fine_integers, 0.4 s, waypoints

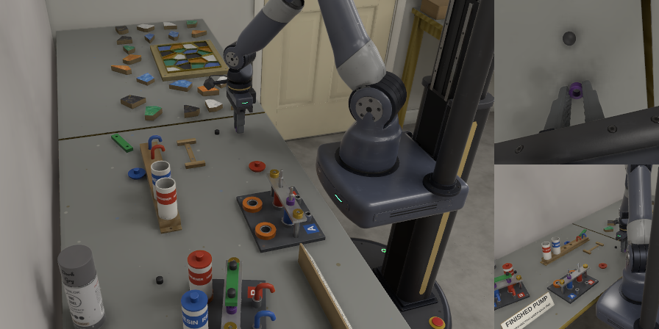R 320 -287 21, 0 1 -100, 0 -100 -1, 18. Base. Camera 702 975 808, -25 -78 -57, -96 30 2
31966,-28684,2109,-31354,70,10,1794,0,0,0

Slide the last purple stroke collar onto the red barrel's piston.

32261,-15703,7948,-31362,69,-1,1223,6,1,-1
